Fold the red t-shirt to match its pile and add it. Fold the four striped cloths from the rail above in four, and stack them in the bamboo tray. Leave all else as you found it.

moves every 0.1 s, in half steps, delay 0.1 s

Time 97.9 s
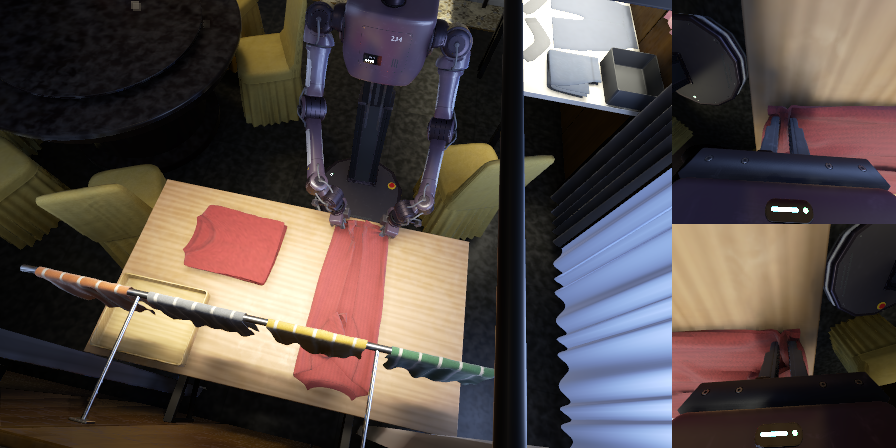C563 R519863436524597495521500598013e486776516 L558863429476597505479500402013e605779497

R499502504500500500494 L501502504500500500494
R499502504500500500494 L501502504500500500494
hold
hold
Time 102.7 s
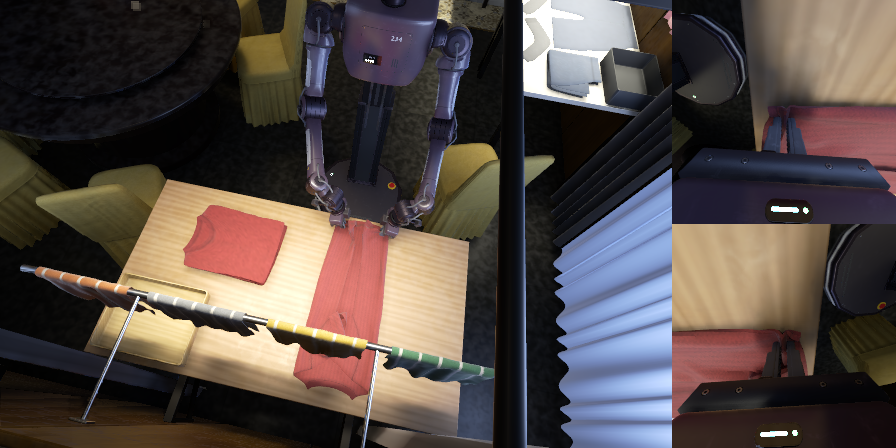C563 R519863436524597494521501598008e486776516 L558863429475597505479500402008e605779497

hold
hold
hold
hold
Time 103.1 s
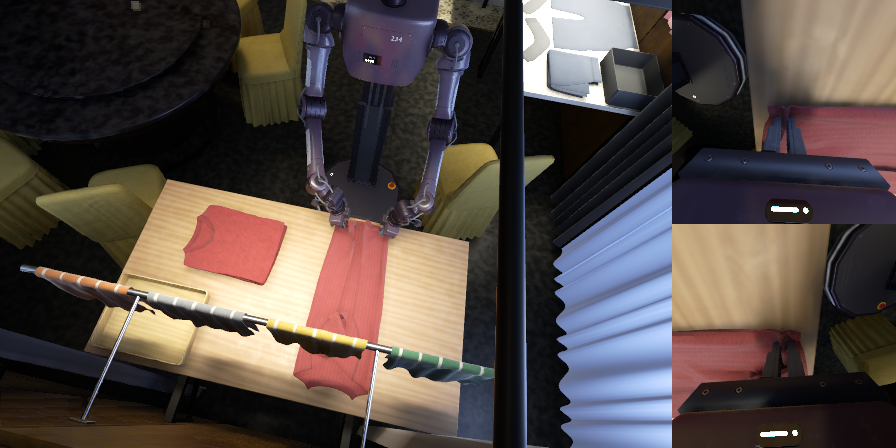C563 R519863436524597494521501598008e486776516 L558863429475597505479500402008e605779497

hold
hold
hold
hold
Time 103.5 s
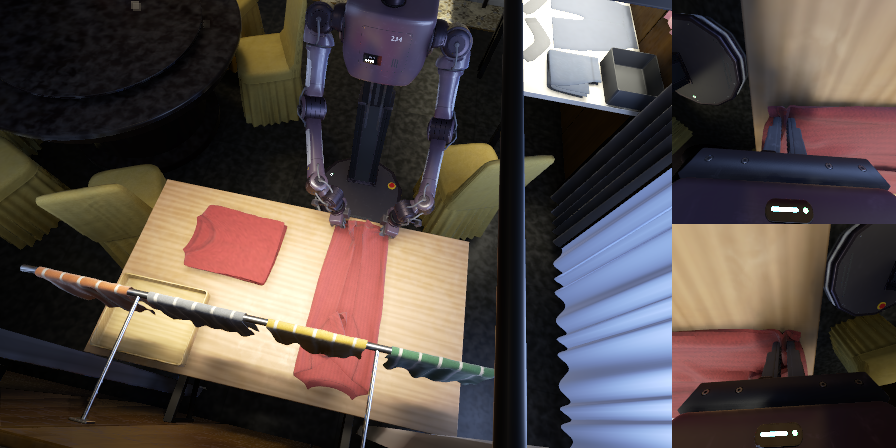C563 R519863436524597494521501598008e486776516 L558863429475597505479500402008e605779497

hold
hold
hold
hold
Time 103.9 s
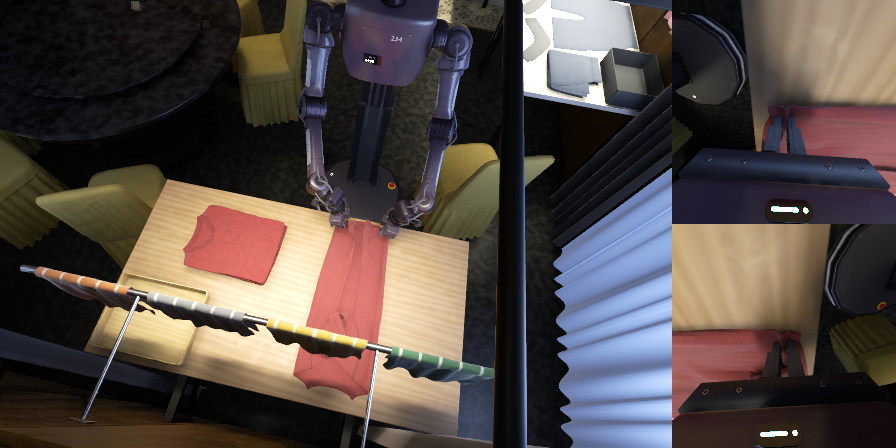C563 R519863436524597494521501598008e486776516 L558863429475597505479500402008e605779497

hold
hold
hold
hold
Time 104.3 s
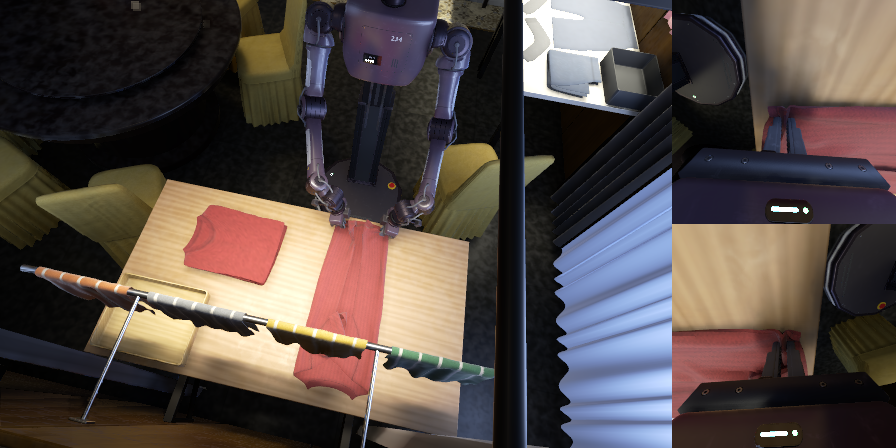C563 R519863436524597494521501598008e486776516 L558863429475597505479500402008e605779497

hold
hold
hold
hold
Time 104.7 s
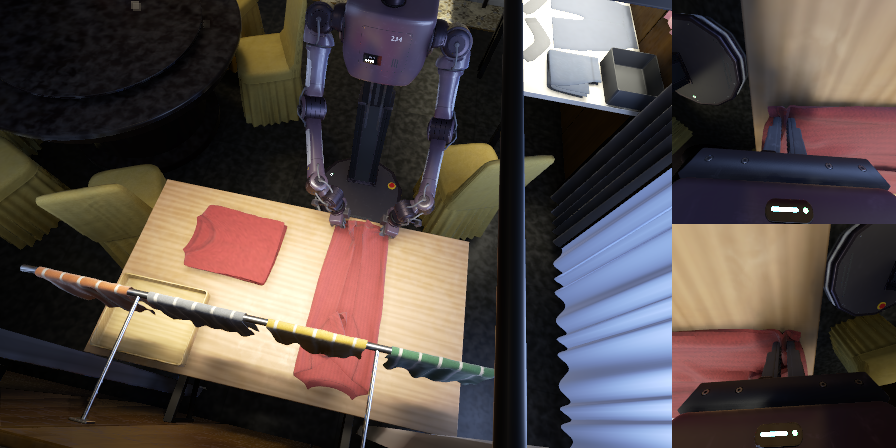C563 R519863436524597494521501598008e486776516 L558863429475597505479500402008e605779497

hold
hold
hold
hold
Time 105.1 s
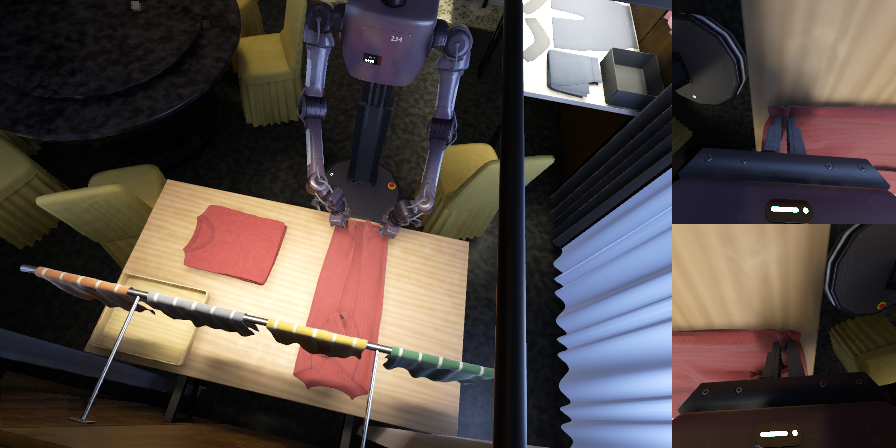C563 R519863436524597494521501598008e486776516 L558863429475597505479500402008e605779497

hold
hold
hold
hold
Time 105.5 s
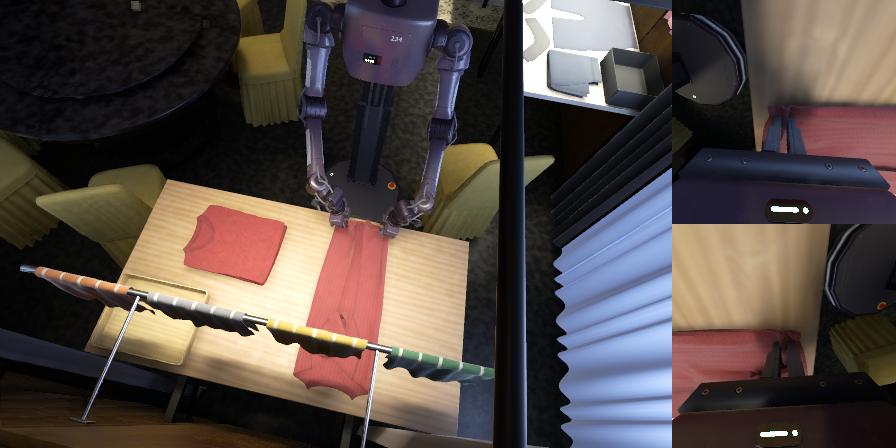C563 R519863436524597494521501598008e486776516 L558863429475597505479500402008e605779497

hold
hold
hold
hold
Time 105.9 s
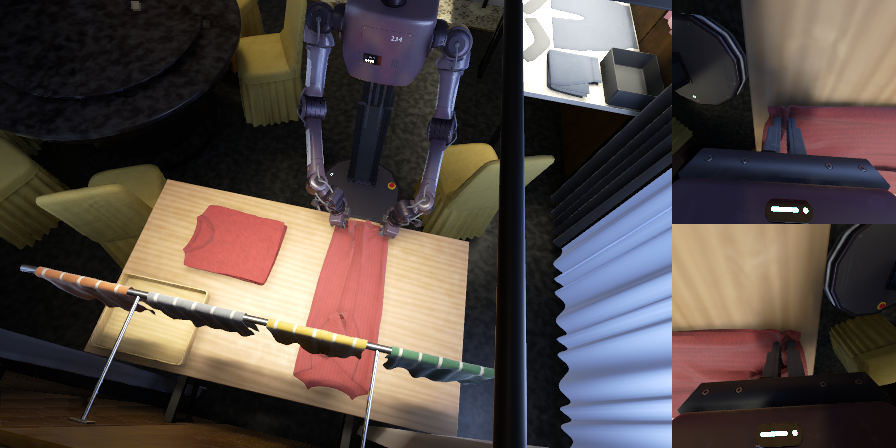C563 R519863436524597494521501598008e486776516 L558863429475597505479500402008e605779497

hold
hold
hold
hold
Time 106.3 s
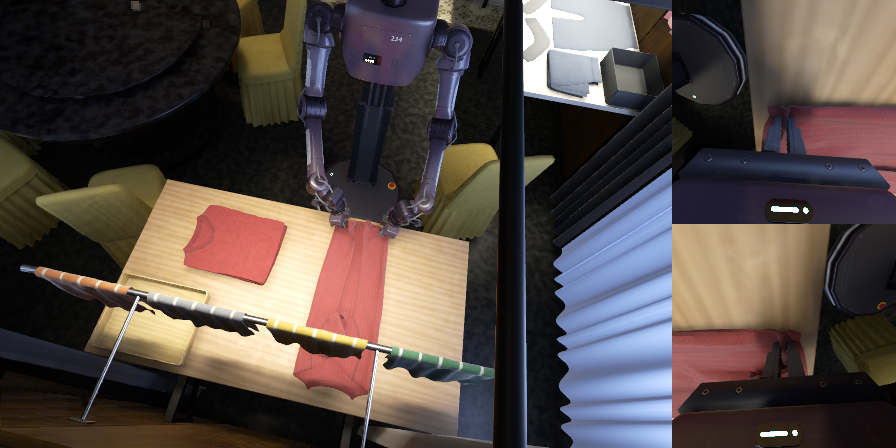C563 R519863436524597494521501598008e486776516 L558863429475597505479500402008e605779497

hold
hold
hold
hold
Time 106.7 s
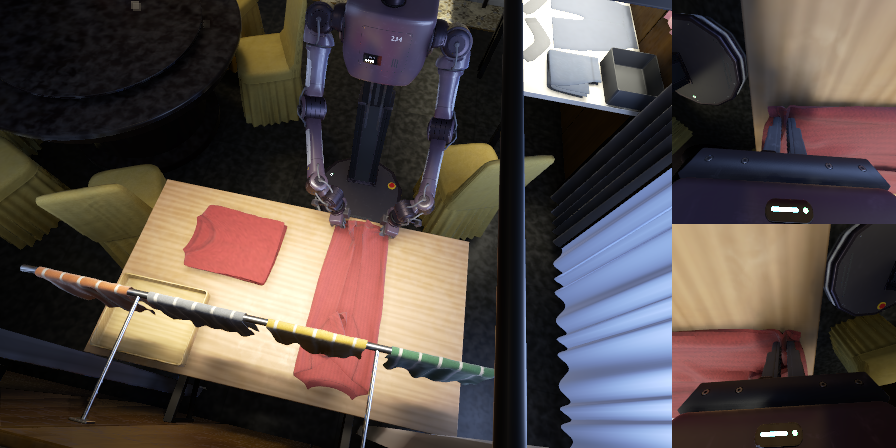C563 R519863436524597494521501598008e486776516 L558863429475597505479500402008e605779497

hold
hold
hold
hold
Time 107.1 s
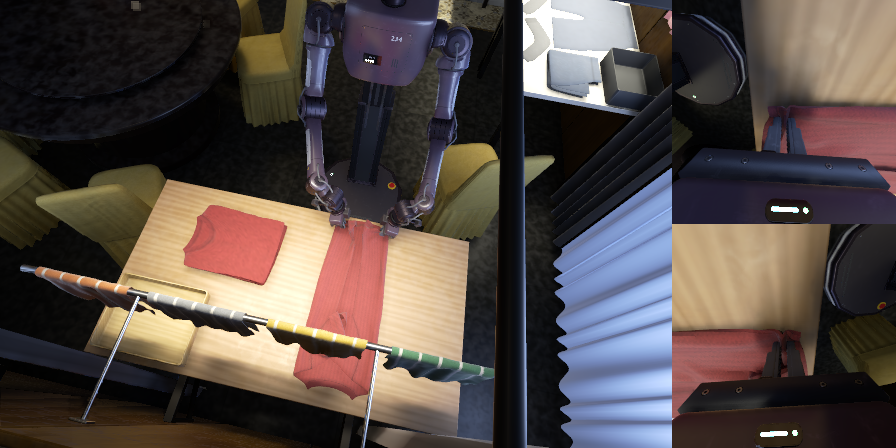C563 R519863436524597494521501598008e486776516 L558863429475597505479500402008e605779497

hold
hold
R500492508492500502500 L502494508492500500500
R499484515482500504500 L503484514482500502500
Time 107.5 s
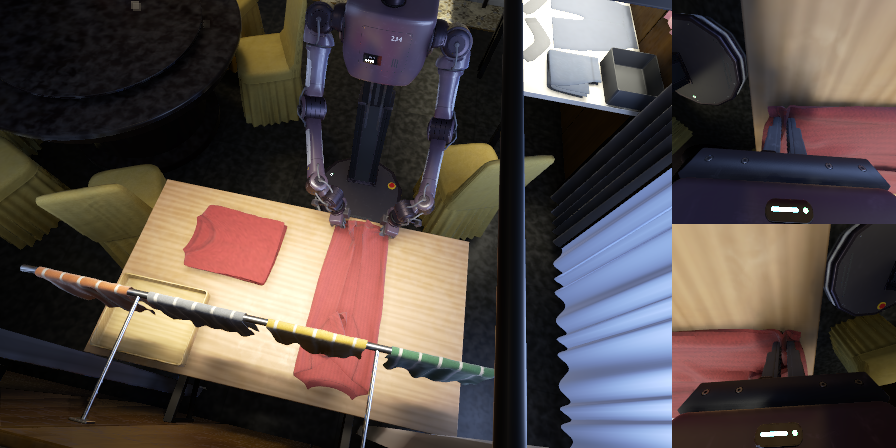C563 R519862436524597494521501598008e486776516 L558862429475597504479499402008e605779497

R503482526478500504500 L505482525478500504500
R507484535478500504500 L505482536479500506500
R508486537480500504500 L508486537480500504500
R507488535480500504500 L507488535480500504500
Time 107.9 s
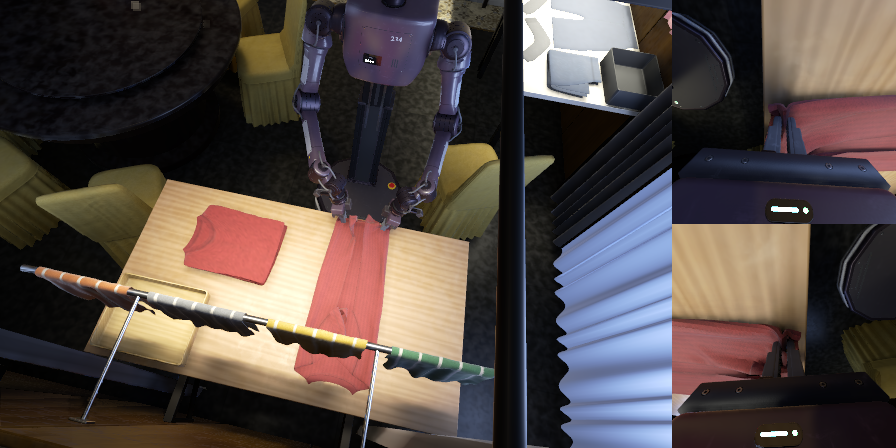C563 R520859442520596479521517596008e479783530 L559859434473595489480483404007e614784510

R507492535484500503500 L505492536484500503500
R508494539490500502500 L506494540490500502500
R508496541492500502500 L508496541493500504500e526502546
R508496541492500502500 L509496543492500502500
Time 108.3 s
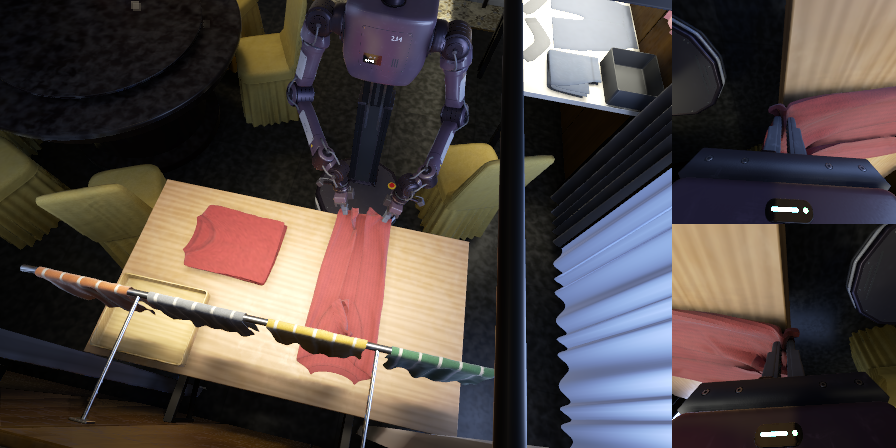C563 R521857450518593469520528594007e473785542 L561857442471593479481473406007e624786522

R508496541492500502500 L509496543492500502500
R508496541492500502500 L508496541492500502500
R509496543492500502500 L508496541492502502500
R508496541490500502500 L506496542490502502500
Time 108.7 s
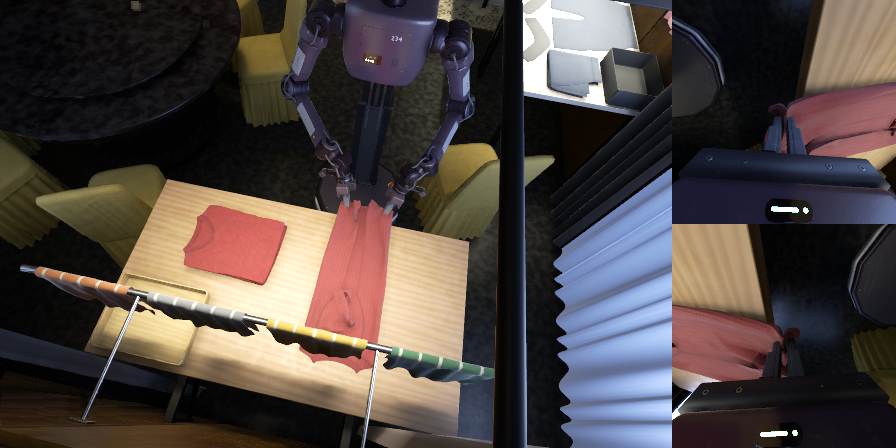C563 R523857459516592463520533592007e467784550 L563857452469591474481467408007e631784532

R506496542490500502500 L506496542490500502500
R507496544492498502500 L509496543492500502500
R509496543492498502500 L508494541492500502500
R508496541492500502500 L508496541492500502500
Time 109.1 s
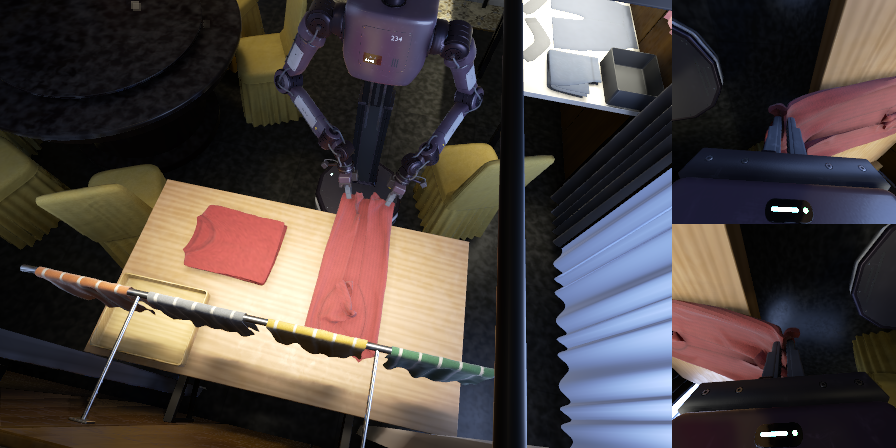C563 R525856468516589458519539590007e461782557 L565856461468589468481461410007e639781540

R509498543 L509498543
R509500545 L510500547
R510502547502500500500 L510500547502500500500e514484530
R510502549 L510502549
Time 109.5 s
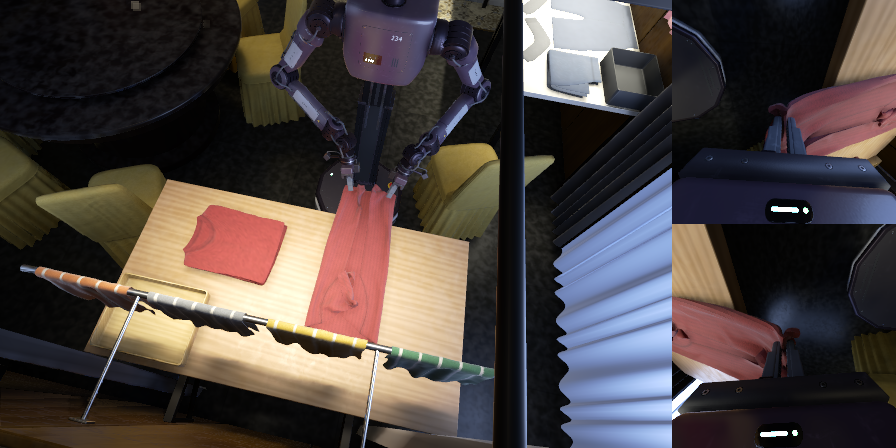C563 R527856478515588456519541589007e457780561 L567855470468588466481459411007e645776547

R510502549 L508502549
R510500547502500500500 L510502549502500500500
R510500547 L510500547
R508502547 L510500547502500500500
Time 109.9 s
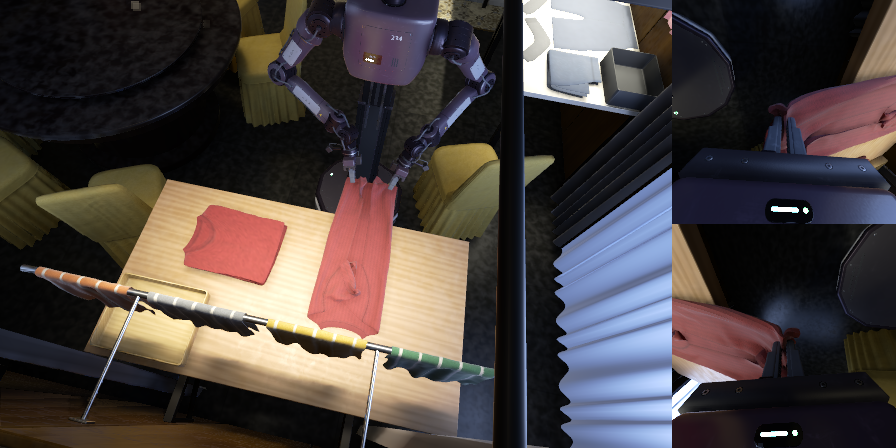C563 R530856488515589457519540590007e454778565 L569856481468589467481460410007e649772553

R510502549502500500500 L510500547
R510500549 L510502549502500500500
R510500549 L508502549
R510502547502500500500 L510500549
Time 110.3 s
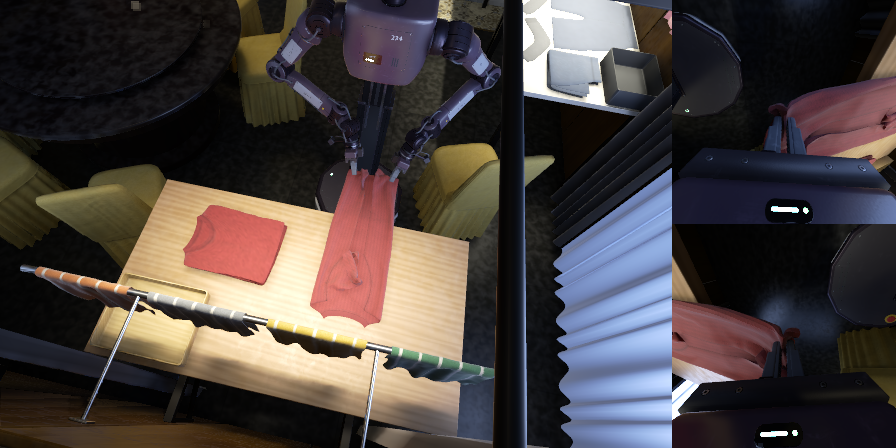C563 R532856499516590458519539590007e453777568 L571856491468589469481462410007e653767557

R510502547 L510500547502500500500
R510500547 L510502547
R508500541502500500500 L508500541502500500500
R507500533 L505498534502500500500
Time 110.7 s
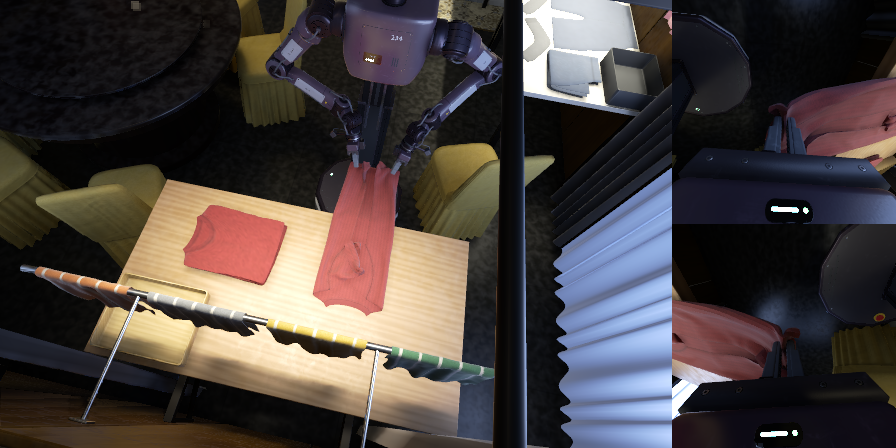C563 R534857509516590460519537591007e452776570 L574857502468590470481463409007e656762561

R506500529502500500500 L504500530502500500500
R504500530504500499500 L506500529504500499500
R504500532 L506500531
R506498527502500500500 L506500527502500498500
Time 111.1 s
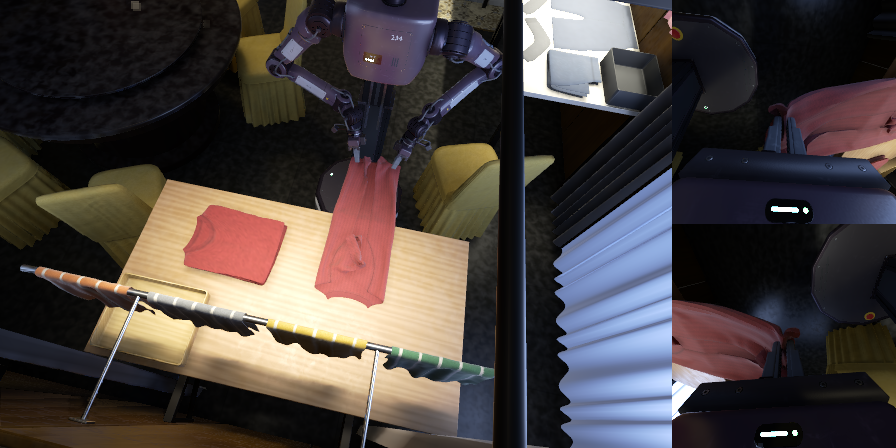C563 R535857516516591462519535592007e452775572 L575856508468591472481465408007e658759563

R506498517 L504500518
L501498506
hold
hold
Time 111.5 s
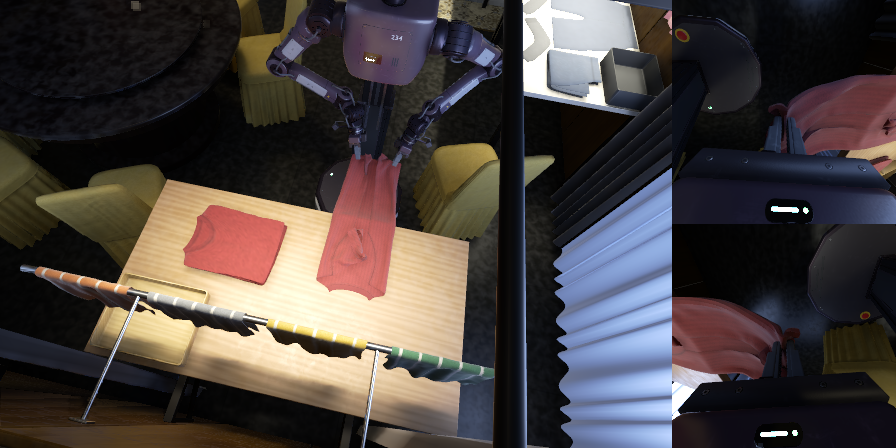C563 R536857519517591462519534592007e452775573 L576856511469591472481466408007e658758564

hold
hold
R498500500 L498500500
R498502500
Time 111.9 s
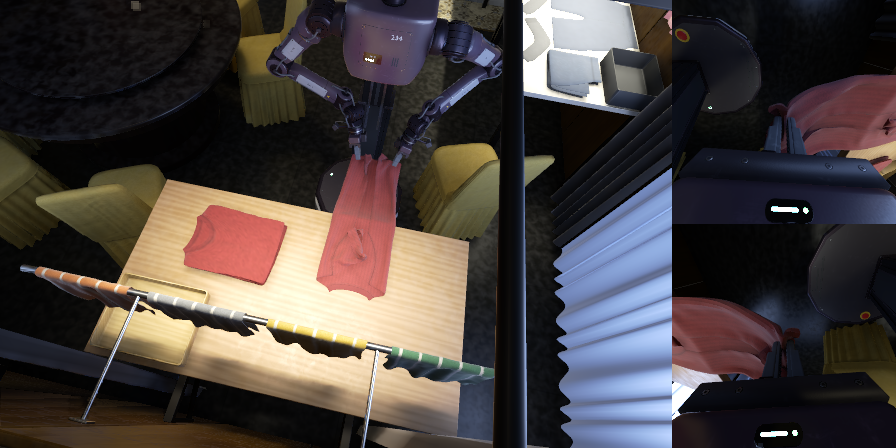C563 R536857519517591462519534592007e452775573 L576856511469591473481466408007e658758564

hold
hold
hold
hold
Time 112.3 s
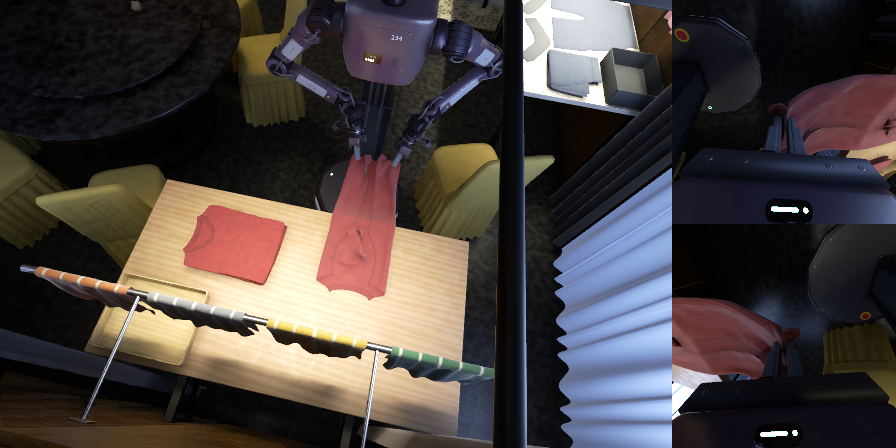C563 R536857519517591462519534592007e452775573 L575857511469591473481466408007e658758564

R502498510 L502500510
R504498520 L504500520
R505500524 L505500524
R504498520 L504496520
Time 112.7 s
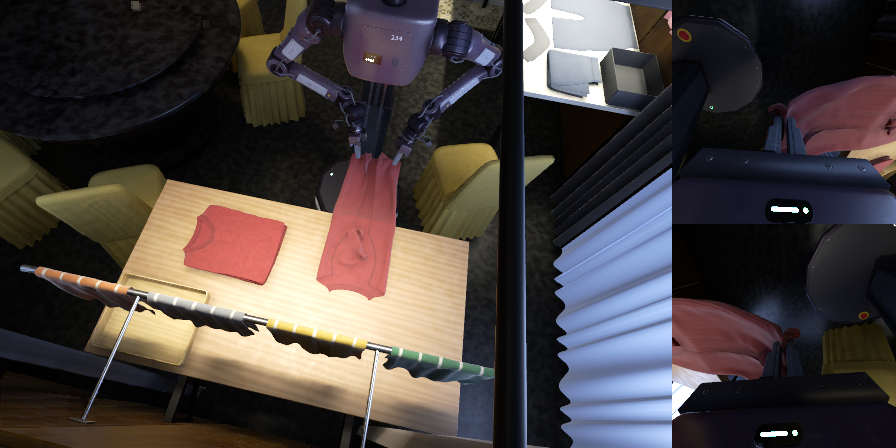C563 R537857521517591462519534592007e452775574 L576857513469591473481466408007e659757564

R500482498 L500482498
R493468477498500500500 L494468479498500500500e506494499
R491462467 L494462469e505496497
R492462469498500500500 L494462469498500500500
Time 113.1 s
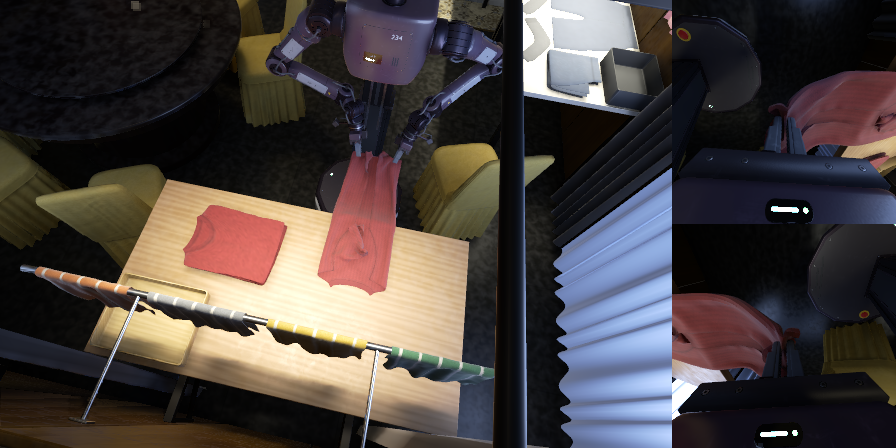C563 R536852519517591462519535592007e451775574 L576852512469591472481465408007e660755565

R492464469496500501500 L491464467
R494468469496500501500 L491466467496500501500
R494470469496500501500 L494468469496500501500
R494468469496500501500 L494470469496500501500
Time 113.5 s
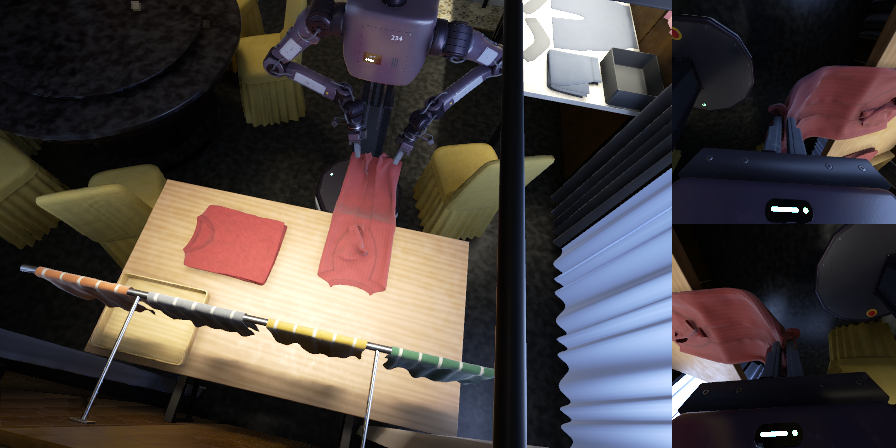C563 R535844512516590460519537591007e449774572 L574844504469590470481463409007e661755562

R494468469496500501500 L494470469496500501500
R491470467 L494468469496500501500
R492470469496500501500 L493468467496500501500
R492468469 L492468469496500501500
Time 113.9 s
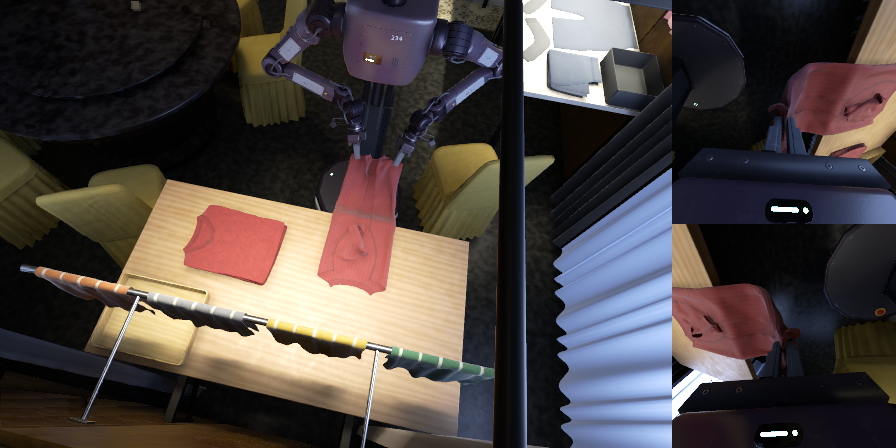C563 R533838505516589458519539590007e448773570 L573837497468589468481461410007e662756560

R494466469494500501500 L492466469494500501500
R494464469493500504500 L494464471494500501500
R494462469493500504500 L494462469494500501500
R492464469494502501500 L494464469494500501500
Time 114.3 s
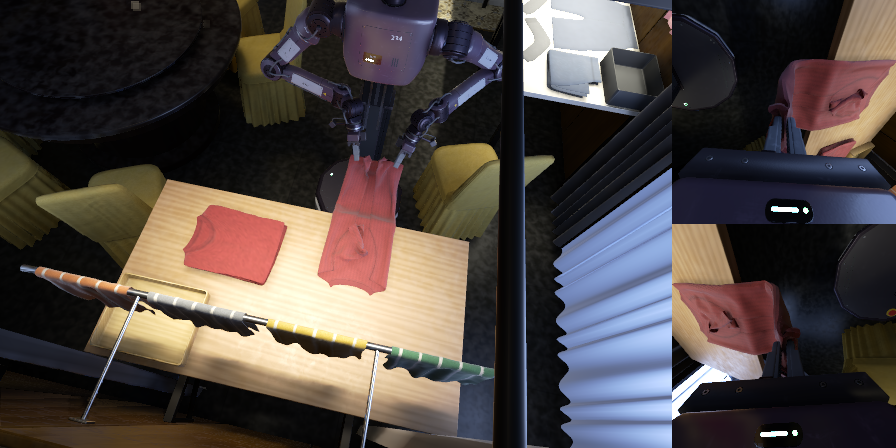C563 R532830497514588454518543588007e448773567 L571830490467588464481457412007e662757558

R492464469494502501500 L492464469492498500500
R492464471493500504500 L492464471492498500500
R494462469492500502500 L494462471492500502500
R493462467492500502500 L494462469492500502500
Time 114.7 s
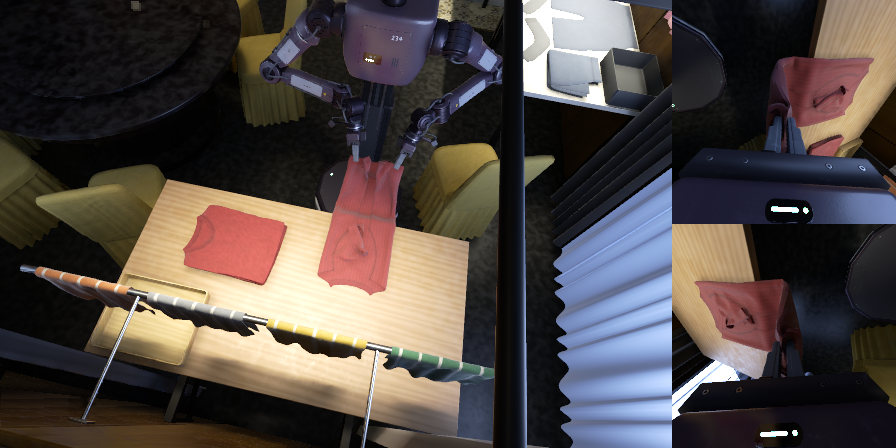C563 R530822490513585450518548586007e447773562 L570822482468585459482452414007e661759555

R492466469495500503500 L494466469494500499500
R492468469495502503500 L492468469494500499500
R494468471494502501500 L492468469494498501500
R494468471494500501500 L494468469494498501500
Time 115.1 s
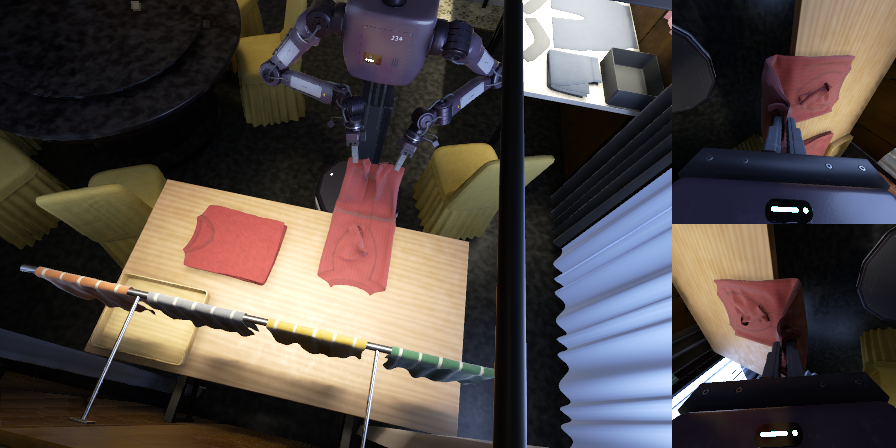C563 R528814482511583446518552584007e448774559 L568814475468583455482448416007e658763553

R492470471495500503500 L494468471494500499500
R492468469495500503500 L492468471494500499500
R491468467494502501500 L494468469494500501500
R494472473494502501500 L494472471496500501500
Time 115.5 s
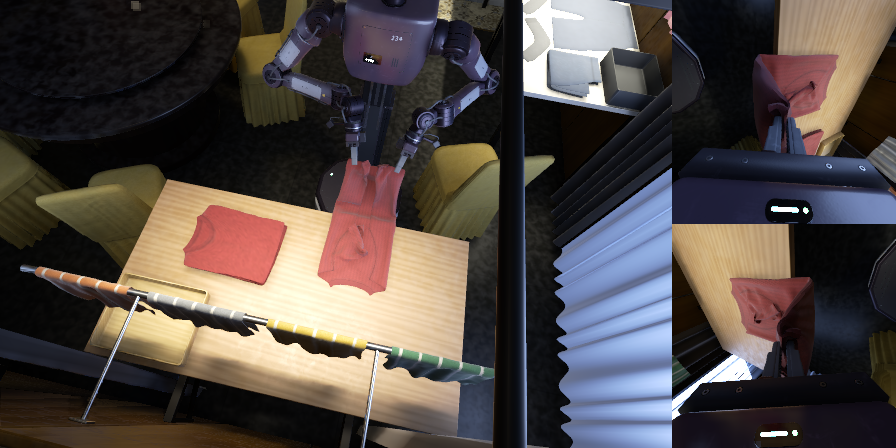C563 R527808475509582443517555582007e450776558 L566807467468581451483444419007e652770551

R495482485 L497482484
R497494496498500500500 L497494496498500500500
hold
hold
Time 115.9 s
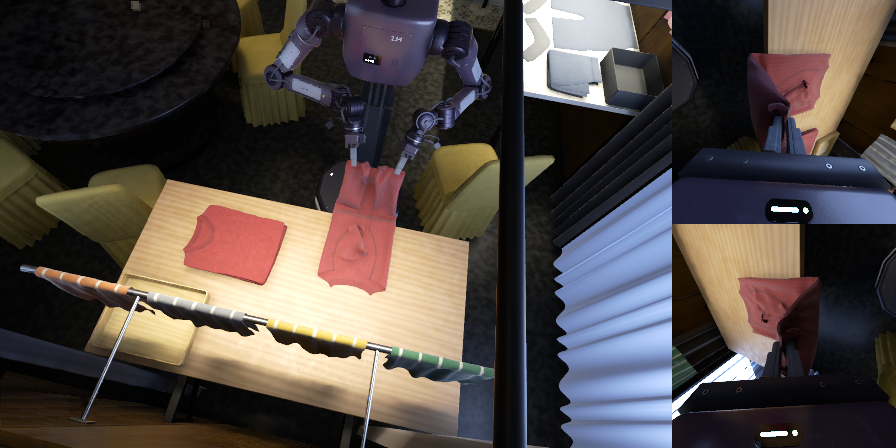C563 R526805472509580441517557580007e452777557 L566804464468580450483443420007e646775549

R500498502
hold
hold
B507500500
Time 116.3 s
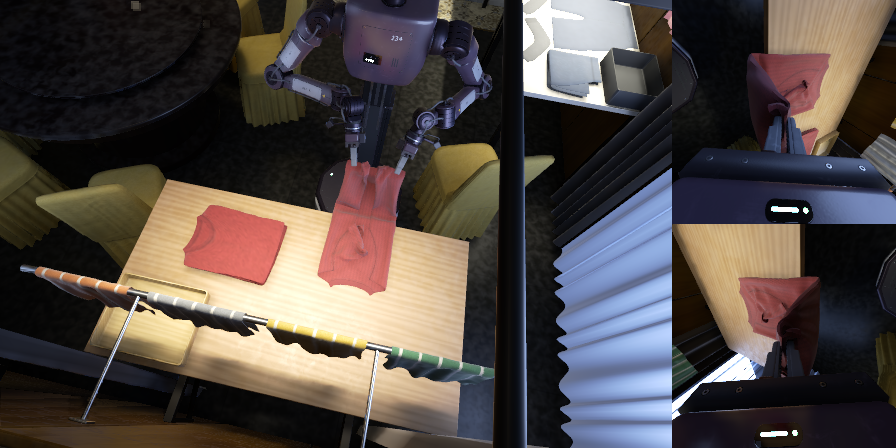C563 R526805472509580441517557580007e452777557 L566804464467580450483443420007e647775549

B519500500
B530500500
B539500501
B545500501
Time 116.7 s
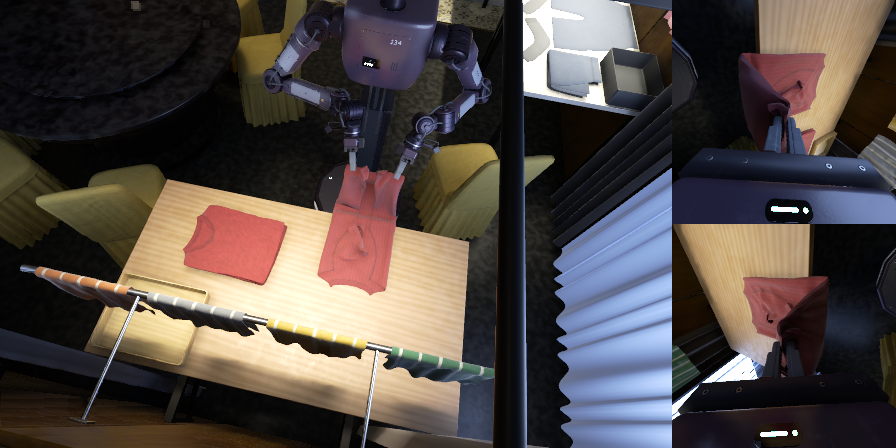C563 R524804464509580441517557580007e450777550 L564804456467580449483442420007e645775541

B546500500
B541500500
B533500500
B522499500
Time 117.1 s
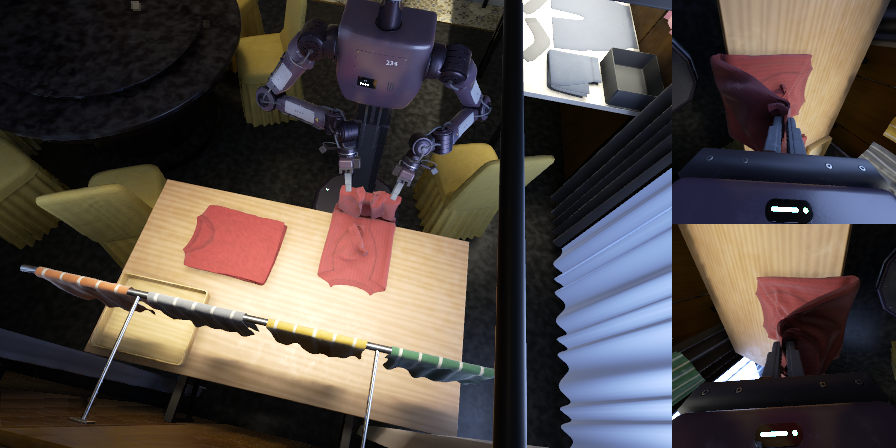C563 R520805442509581441517557581007e446777530 L560805434468580450483443419007e641775522

B510499500
hold
hold
hold
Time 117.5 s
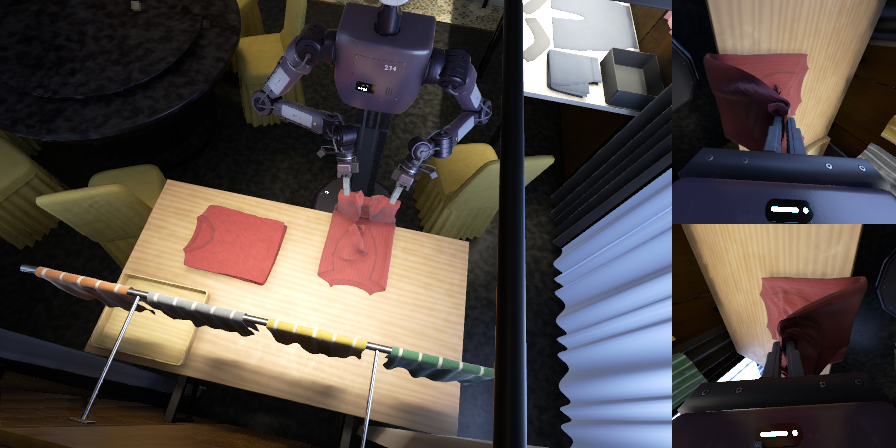C563 R519804440509580441517557580007e444776524 L559804432467580450483443420007e640774517

hold
hold
hold
hold
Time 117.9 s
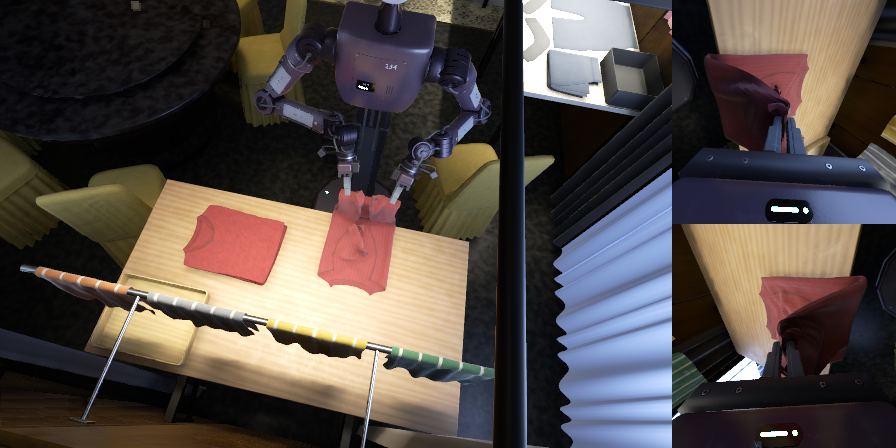C563 R519805439509580441517557580007e445777525 L559805432467580450483443420007e640775516

hold
hold
hold
hold
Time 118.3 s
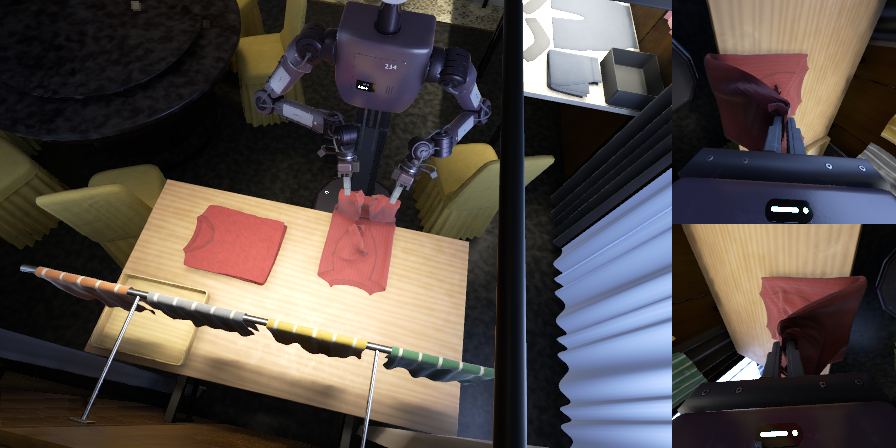C563 R519805440509580441517557580007e445777524 L559804432467580450483443420007e640775516

hold
Re496498503
hold
Re492494502
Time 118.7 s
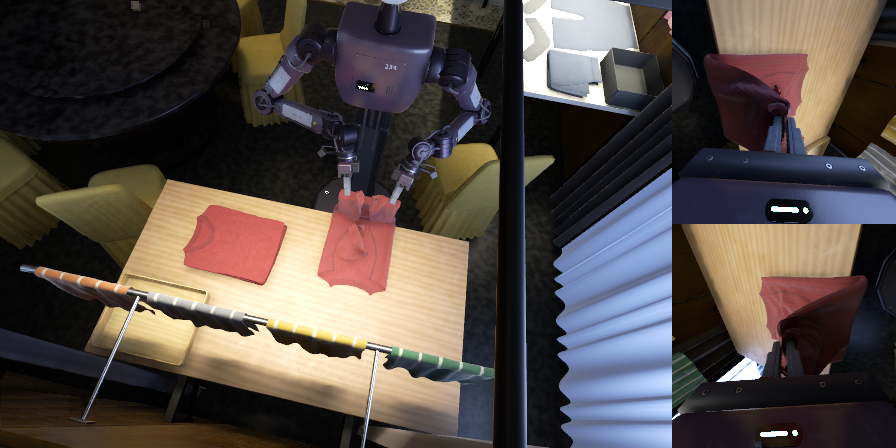C563 R519805439509580441517557580007e444777525 L559804432467580450483443420007e640775516

hold
Re496496501
hold
Re497500496
